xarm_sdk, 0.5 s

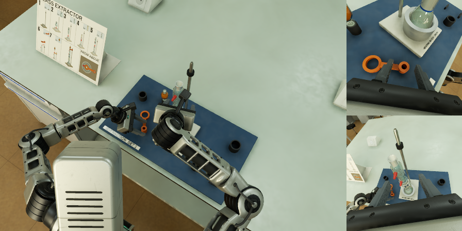R 492 44 418, 74 23 -63, 30 -95 0, 70. L 503 224 44, 33 -60 -72, -87 -49 0, 53. Camera 81 -161 1193, 42 23 -88, 53 -85 3
right.set_servo_cartesian([491.6, 43.8, 418.1, -179.9, -50.7, 17.3])
right.set_gripper_position(543)
left.set_servo_cartesian([503.3, 223.5, 44.5, 179.6, -43.7, -60.6])
left.set_gripper_position(413)

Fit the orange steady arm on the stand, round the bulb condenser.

right.set_servo_cartesian([451.2, -46.4, 395.6, -180.2, -51.7, 28.4])
right.set_gripper_position(698)
left.set_servo_cartesian([504.7, 220.8, 41.7, 179.7, -43.7, -60.2])
left.set_gripper_position(148)
